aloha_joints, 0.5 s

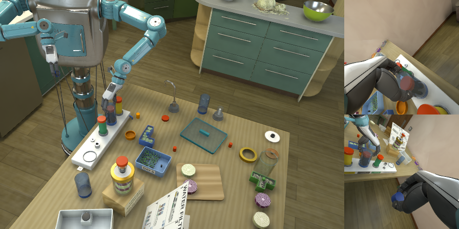R joints 84 18 -85 125 47 -95 86, 376 12 279, 0 0 -100, 96 28 0, 22, tips 16 25 124, 21 63 125, 4 62 125. L joints 93 65 -117 107 61 -30 32, 472 291 156, 0 1 -100, -89 45 0, 51, tips 14 -14 124, 20 -81 125, 3 -80 125. Torso joints 439. Base. Camera 1531 534 1146, -72 6 -69, -1 100 9
[1.624, 1.135, -2.050, 1.872, 1.058, -0.531, 0.561, 0.53, 0.014, -0.014, 0.124, 0.020, -0.081, 0.125, 0.003, -0.080, 0.125, 1.463, 0.310, -1.488, 2.174, 0.823, -1.662, 1.505, 0.23, 0.016, 0.025, 0.124, 0.021, 0.063, 0.125, 0.004, 0.062, 0.125, 0.439, 0.000, 0.000, 0.000]

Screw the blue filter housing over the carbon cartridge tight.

[1.491, 1.093, -1.853, 1.618, 1.961, -0.657, -0.784, 0.38, 0.017, -0.041, 0.119, 0.020, -0.062, 0.122, 0.004, -0.070, 0.123, 1.465, 0.310, -1.485, 2.176, 0.826, -1.665, 1.506, 0.08, 0.017, 0.040, 0.120, 0.021, 0.052, 0.121, 0.005, 0.057, 0.123, 0.438, 0.000, 0.000, 0.000]
